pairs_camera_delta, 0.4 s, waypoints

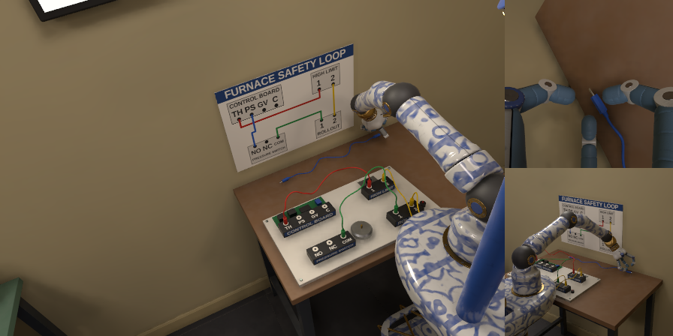R 546 -167 1456, 58 28 76, -47 88 4, 34, tips 0 -25 133, 21 12 133, -22 13 133. Base. Camera 947, -19 -75 -63

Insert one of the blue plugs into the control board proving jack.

position x=-1 y=+2 z=+1 rotation rx=+0.3 ry=-0.2 rz=+0.0 grip=+1 thumb thumb_x=+0 thumb_y=+0 thumb_z=+0 index index_x=+0 index_y=+0 index_z=+0 middle middle_x=+0 middle_y=+0 middle_z=+0 | base forward=+0 left=+0 turn_left=+0.0
